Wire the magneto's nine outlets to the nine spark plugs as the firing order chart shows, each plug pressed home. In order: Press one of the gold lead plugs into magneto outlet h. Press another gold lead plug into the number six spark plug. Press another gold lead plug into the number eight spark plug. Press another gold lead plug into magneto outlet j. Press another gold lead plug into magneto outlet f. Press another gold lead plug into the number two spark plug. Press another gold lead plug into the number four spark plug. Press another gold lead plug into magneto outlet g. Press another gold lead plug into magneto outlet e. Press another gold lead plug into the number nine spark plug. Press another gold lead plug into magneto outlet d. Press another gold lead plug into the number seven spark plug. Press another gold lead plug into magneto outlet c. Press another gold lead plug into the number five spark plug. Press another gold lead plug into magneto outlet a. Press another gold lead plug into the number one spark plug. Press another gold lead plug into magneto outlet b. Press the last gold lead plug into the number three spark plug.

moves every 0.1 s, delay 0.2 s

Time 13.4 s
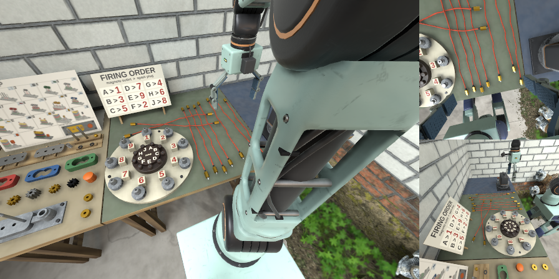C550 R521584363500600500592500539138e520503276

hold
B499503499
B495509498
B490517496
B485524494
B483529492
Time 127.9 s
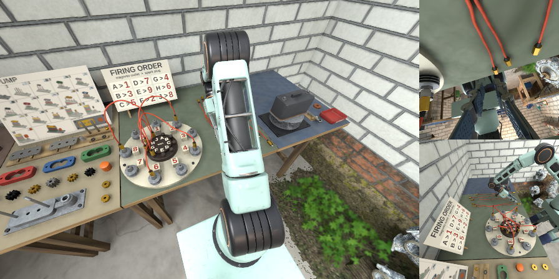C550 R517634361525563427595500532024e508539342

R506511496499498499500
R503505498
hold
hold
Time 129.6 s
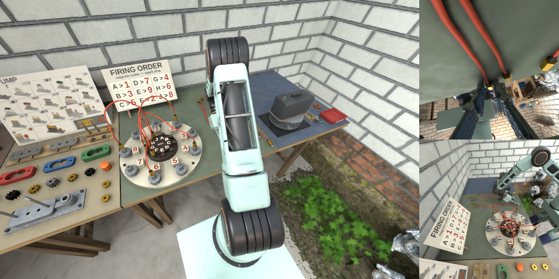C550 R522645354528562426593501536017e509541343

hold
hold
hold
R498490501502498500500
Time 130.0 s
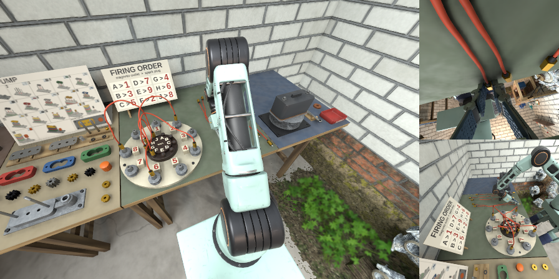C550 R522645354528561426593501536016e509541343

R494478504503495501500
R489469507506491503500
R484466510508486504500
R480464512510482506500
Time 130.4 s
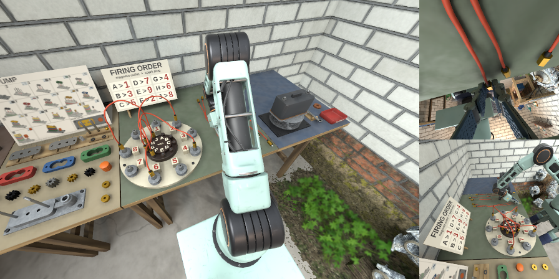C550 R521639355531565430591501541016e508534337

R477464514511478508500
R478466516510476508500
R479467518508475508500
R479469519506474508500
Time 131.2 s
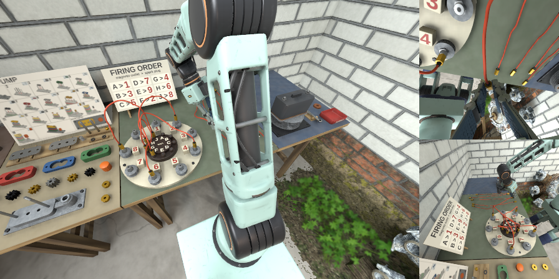C550 R503609369545587478543500591016e506513311

R483473520502472507500
R483474520501472507500
R483475519499472508500
R482475519498471509500
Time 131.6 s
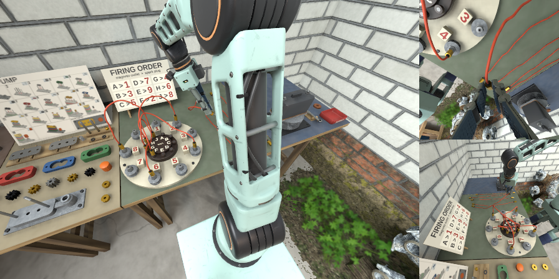C550 R495597378539592499501500600016e509510304

R482478516498471510500
R481481512496472511500
R479483508493473513500
R478489503490474515500
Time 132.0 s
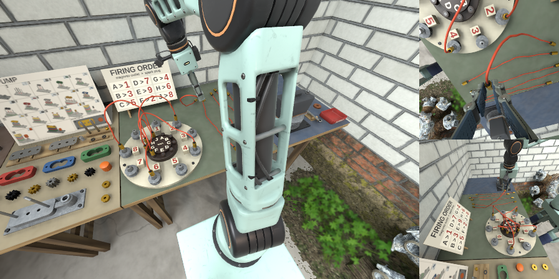C550 R487587385524597511459500591016e512508301

R478495497488477516500
R477502489484480517500
R477509482481483517500
R476517476480487517500
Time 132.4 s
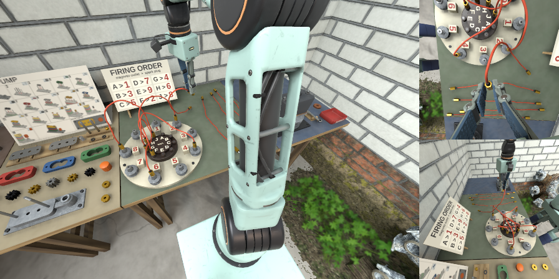C550 R477582385499600499428500570016e515511307

R475523470479490516500
R475531466481494513500
R475537464484497510500
R477540464488501508500
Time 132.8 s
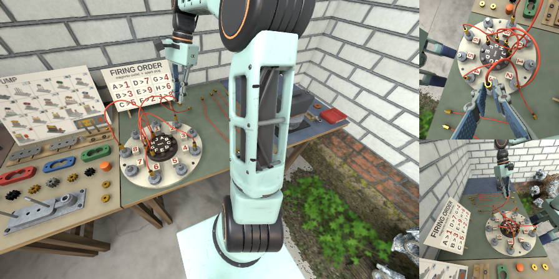C550 R466591374478592468417499555016e517516318

R479541465492504506500
R483537470494505504500
R485534474496504503500
R488529480497503502500
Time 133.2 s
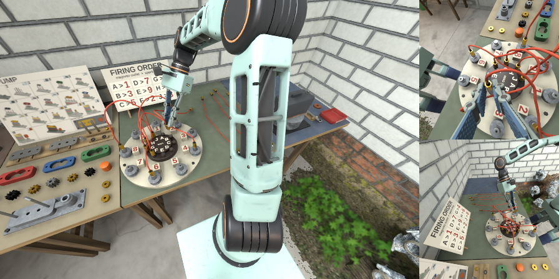C550 R457608358467582453418500557016e518518320

R490524483498503502500
R493519488499502501500
R496514493
R498507497
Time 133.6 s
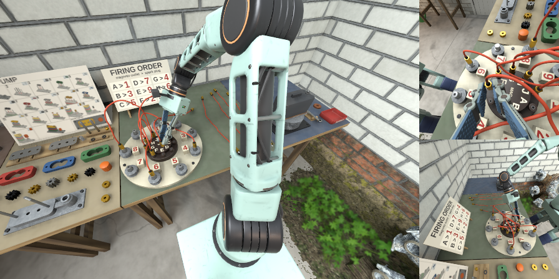C550 R451621350462579451421500561016e518519322

R500502500500500500500
hold
hold
R500503499
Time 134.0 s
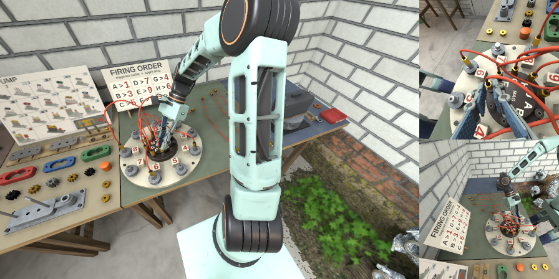C550 R451623349462579451421500561016e517519322

R501507498
R501507498
R500506499
R500507500
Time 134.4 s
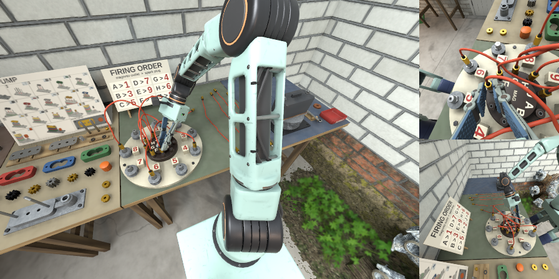C550 R451625348462579451421500561016e517520323

R500509500
R500511500501500499500
R500513500502500498500
R501515500
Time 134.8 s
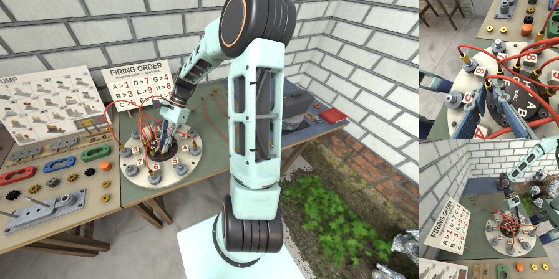C550 R451628348462578451421500561016e517521325

R501514500503500498500
R501515500
hold
hold
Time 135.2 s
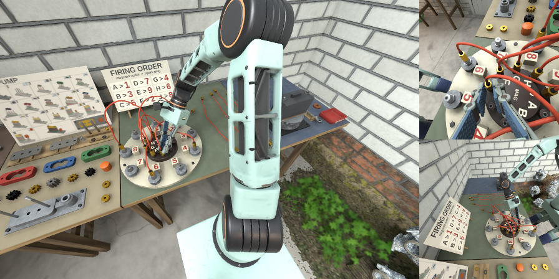C550 R450629349462579452421499561016e517521325

R500506500500500498500
R500499500
R500498499500500499500
hold
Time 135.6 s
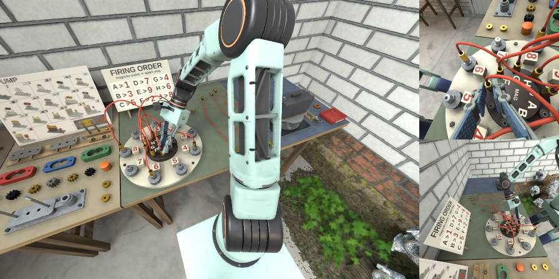C550 R451629348463579452421500561016e517521324

hold
R500500500500500500500
hold
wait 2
R500500500500500500510
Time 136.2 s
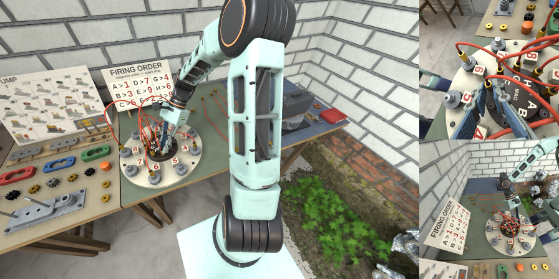C550 R451629348463580452421499561016e517520324

R500500500500500500508
hold
hold
R502496502
R506488507
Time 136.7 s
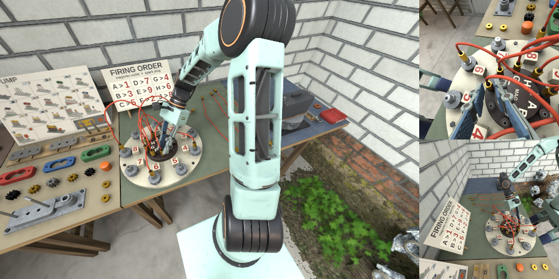C550 R451629348463580452421499561024e517520324

R510477514501500498500
R514467519503500496500
R517461525507500495500
R518458530511499492500
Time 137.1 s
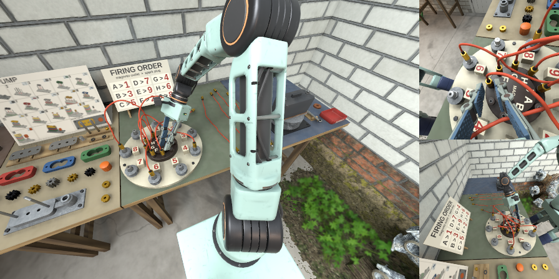C550 R454621352464581454421500561024e518518320

R517458537514499489500
R513463542516499487500
R510469547518500486500
R506476549519500485500
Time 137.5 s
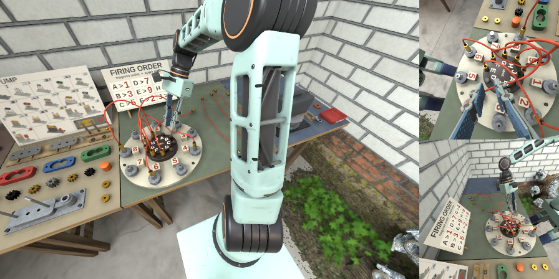C550 R462603367476592469421500561024e516514313

R501481552520501485500
R493489552520501485500
R484499551520501484500
R473512547519502485500
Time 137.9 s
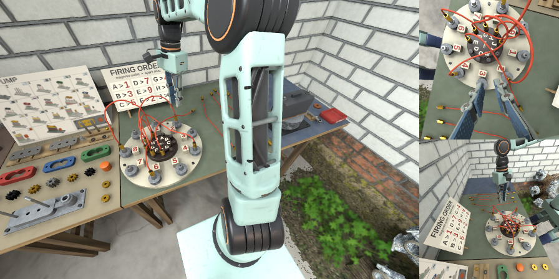C550 R464594385494600493421500561024e511515315

R465522542518502486500
R461531535517502486500
R462538526517500487540
R465544515516498489540
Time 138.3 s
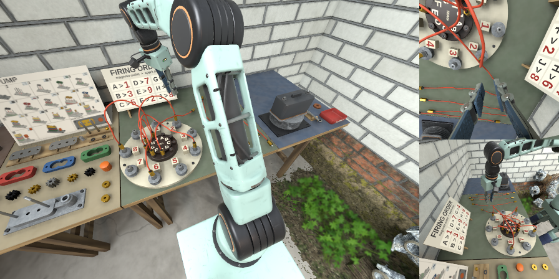C550 R452598408520596522423501564024e490527325

R471546506514497490540
R477545500512496491540
R483542497510496493540
R489536497507497495528
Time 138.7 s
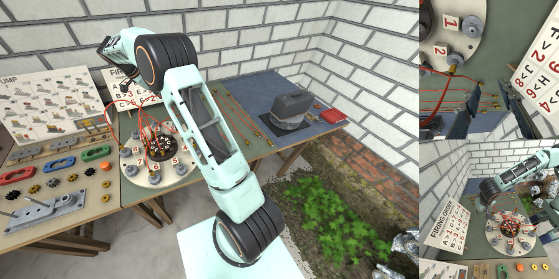C550 R440614414533586540423501564048e477536325

R493530498504498497500
R496523500503498499500
R499515501
hold
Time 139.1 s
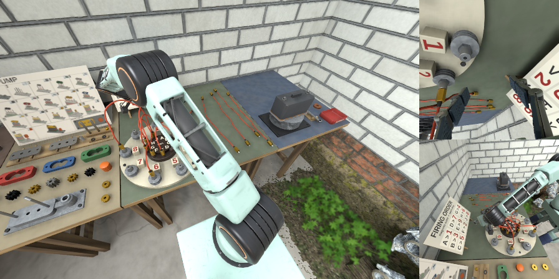C550 R434631413539577551420500560090e468543324

R500502500
hold
hold
R505490506499500500460
R509479512497499501460
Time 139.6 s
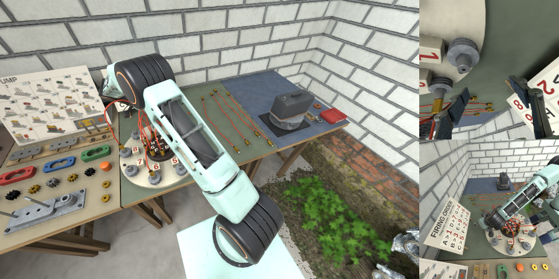C550 R434634413538577552420500560090e467543324

R514469518496498503460
R518463521495497504460
R527455519496495503466
R537455513498492501500
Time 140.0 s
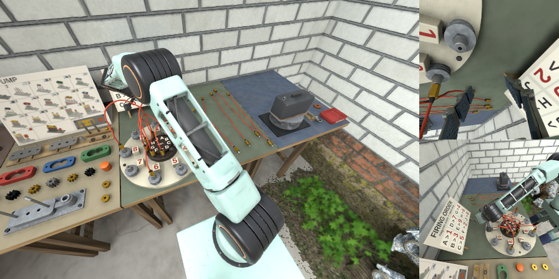C550 R439623419535580549418500558059e475539327

R546463503500488500500
R552475496503485499500
R553495492506483498500
R550516491507482497500
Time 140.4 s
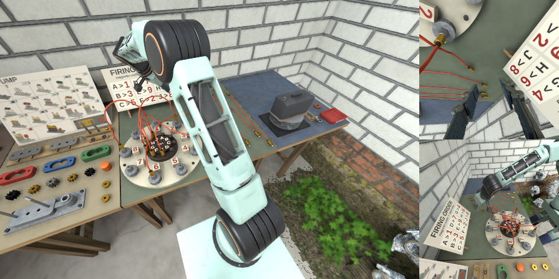C550 R453607423528582551412500548047e488527322

R540535494506484497500
R526546497504487498500
R507548502500492500500
R494545506497497500500
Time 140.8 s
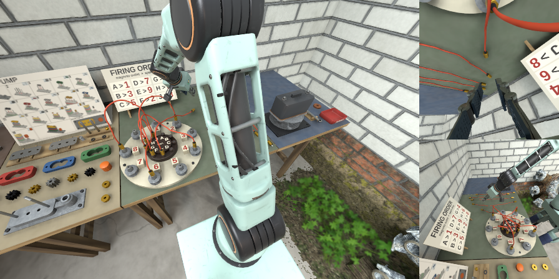C550 R476614421514574566402500521032e501515311

R491537509497500500500
R493531508498500500500
R497522506
R499516504
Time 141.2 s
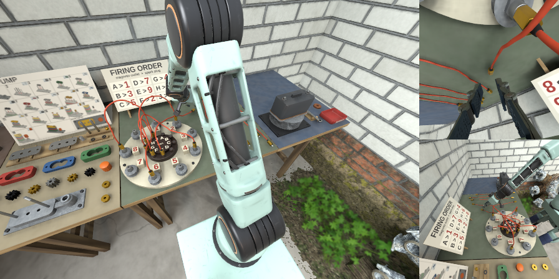C550 R475633423511576564401500516032e495522320

R499508502
hold
hold
hold
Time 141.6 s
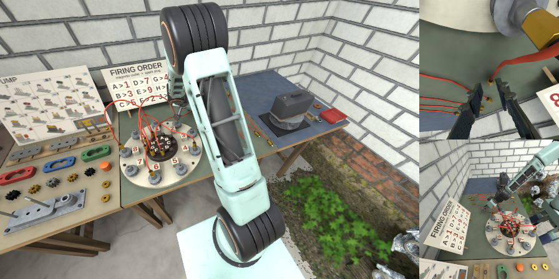C550 R474639425511576564401500516032e493525323

R500498503495504501500
R500496505490508503500
R500497506487511504500
R498498505486511504500
